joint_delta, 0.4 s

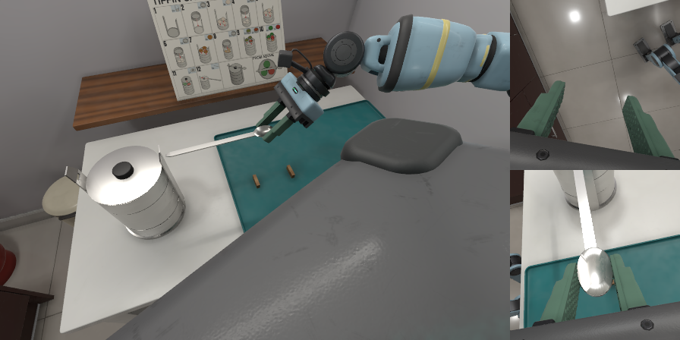R joints 106 86 -90 119 120 -49 -52, 434 -300 206, 25 67 -70, 94 -34 0, 33. L joints 122 73 -74 126 -74 107 8, 368 339 318, 0 0 -100, -74 -67 0, 62. Torso joints 428. Base. Head -39 54. Camera 159 -46 568, 46 -37 -81, -63 -78 0

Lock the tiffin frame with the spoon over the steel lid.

R498475503506476515537487 B500500500
